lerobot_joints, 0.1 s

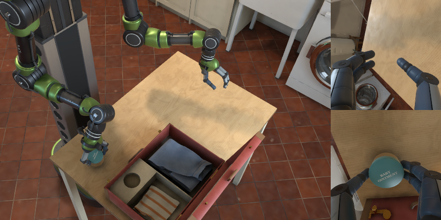R joints -10 -20 113 -40 -98 -84, 327 -249 50, 0 0 -100, 0 100 0, 56, tips 0 -37 145, 12 37 147, -12 36 146. L joints 26 1 103 9 -107 -12, 521 371 117, 65 0 -76, -74 -25 -63, 45, tips 0 32 146, 12 -30 147, -12 -30 147. Torso joints 718. Base. Camera 974 -680 1323, -36 50 -79, 78 63 5
{"right_j1.pos": -9.6, "right_j2.pos": -20.3, "right_j3.pos": 113.0, "right_j4.pos": -39.8, "right_j5.pos": -98.2, "right_j6.pos": -84.1, "right_grip.pos": 45, "right_thumb_x.pos": 0.0, "right_thumb_y.pos": -37.1, "right_thumb_z.pos": 144.9, "right_index_x.pos": 11.5, "right_index_y.pos": 36.6, "right_index_z.pos": 146.5, "right_middle_x.pos": -11.5, "right_middle_y.pos": 36.2, "right_middle_z.pos": 146.5, "left_j1.pos": 25.8, "left_j2.pos": 0.9, "left_j3.pos": 103.1, "left_j4.pos": 9.3, "left_j5.pos": -106.7, "left_j6.pos": -12.4, "left_grip.pos": 36, "left_thumb_x.pos": 0.0, "left_thumb_y.pos": 31.7, "left_thumb_z.pos": 145.6, "left_index_x.pos": 11.5, "left_index_y.pos": -30.4, "left_index_z.pos": 146.8, "left_middle_x.pos": -11.5, "left_middle_y.pos": -30.0, "left_middle_z.pos": 146.7, "t1.pos": 717.7, "forward.pos": 0.0, "left.pos": 0.0, "turn_left.pos": 0.0}

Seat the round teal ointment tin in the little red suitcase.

{"right_j1.pos": -9.3, "right_j2.pos": -18.8, "right_j3.pos": 116.3, "right_j4.pos": -40.3, "right_j5.pos": -101.8, "right_j6.pos": -87.6, "right_grip.pos": 33, "right_thumb_x.pos": 0.0, "right_thumb_y.pos": -23.2, "right_thumb_z.pos": 143.1, "right_index_x.pos": 11.5, "right_index_y.pos": 24.9, "right_index_z.pos": 144.5, "right_middle_x.pos": -11.5, "right_middle_y.pos": 24.7, "right_middle_z.pos": 144.5, "left_j1.pos": 25.8, "left_j2.pos": 0.9, "left_j3.pos": 103.1, "left_j4.pos": 9.3, "left_j5.pos": -106.7, "left_j6.pos": -12.4, "left_grip.pos": 36, "left_thumb_x.pos": 0.0, "left_thumb_y.pos": 31.0, "left_thumb_z.pos": 145.6, "left_index_x.pos": 11.5, "left_index_y.pos": -30.2, "left_index_z.pos": 146.8, "left_middle_x.pos": -11.5, "left_middle_y.pos": -29.6, "left_middle_z.pos": 146.7, "t1.pos": 717.7, "forward.pos": 0.0, "left.pos": 0.0, "turn_left.pos": 0.0}
